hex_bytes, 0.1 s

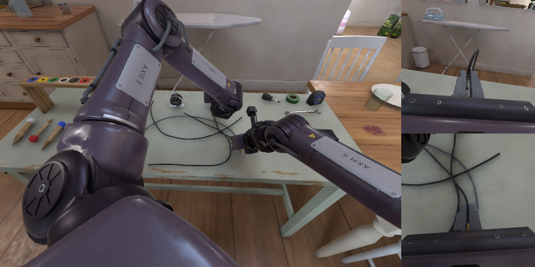R 141 515 448, -17 78 60, 96 0 27, 4. L 63 425 691, -5 18 98, 100 0 5, 7. Camera 548, 0 72 69, 100 0 0

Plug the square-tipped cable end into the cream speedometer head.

800800800800800800FF47F17FF807800800800FFF
